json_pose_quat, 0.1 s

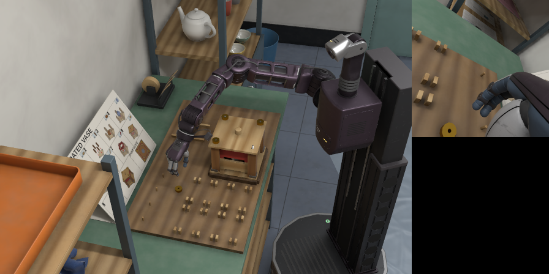R 634 -60 122, -1 -2 -100, 82 57 -2, 36, tips 12 15 104, 20 64 105, 6 64 105, -8 34 55, -18 33 50. Base. Camera 828 1266 1468, -16 -73 -67, -97 25 -4
{"arm": {"position": [0.634, -0.060, 0.122], "rotation": [0.000, -0.462, -0.887, 0.010], "gripper": 0.036, "thumb": [0.012, 0.015, 0.104], "index": [0.020, 0.064, 0.105], "middle": [0.006, 0.064, 0.105], "ring": [-0.008, 0.034, 0.055], "little": [-0.018, 0.033, 0.050]}, "base": [0.000, 0.000, 0.000]}

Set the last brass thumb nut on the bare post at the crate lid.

{"arm": {"position": [0.647, -0.055, 0.095], "rotation": [-0.001, -0.394, -0.919, 0.006], "thumb": [0.013, 0.015, 0.104], "middle": [0.006, 0.063, 0.105], "little": [-0.018, 0.032, 0.050]}}
